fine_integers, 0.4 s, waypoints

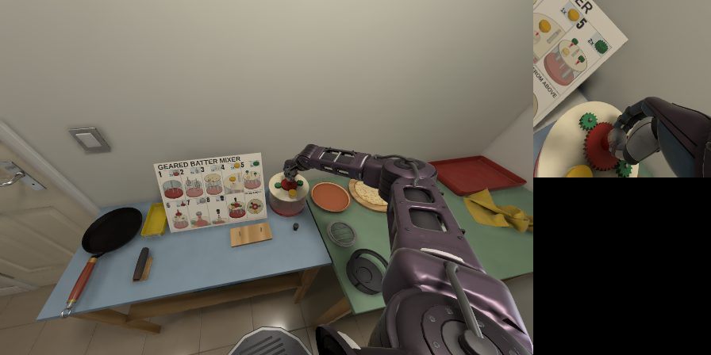R 605 -318 177, 0 0 -100, 100 -1 0, 19, tips 12 22 104, 21 53 105, 4 55 105, -8 34 49, -18 33 45. Base. Head -21 44. Camera 129 -33 706, 67 -25 -70, -36 -93 0
60543,-31782,17653,-22305,-22072,33,1910,1166,2241,10391,2090,5310,10528,436,5511,10527,-828,3444,4896,-1792,3335,4464,0,0,0,-3632,7693

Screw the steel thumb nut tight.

60569,-31725,17651,-28968,-12091,20,421,1545,4665,9508,1832,4034,10097,434,4200,9924,-818,3579,4728,-1803,3468,4322,-11,0,-1,-3626,7693
